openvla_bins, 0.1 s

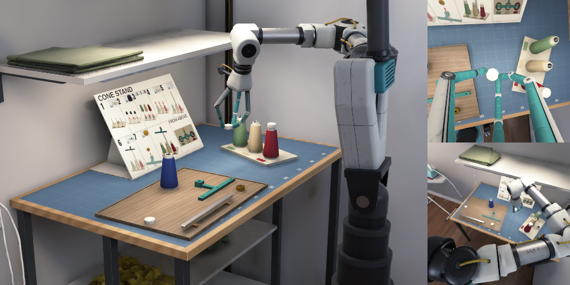R 65 -61 2265, -12 82 55, 93 -10 35, 17, tips 0 -36 199, 4 1 200, -4 1 200. Camera 772, 0 -96 -30

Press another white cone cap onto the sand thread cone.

139 121 143 129 132 129 28 128 128 128 128 128 128 128 128 128
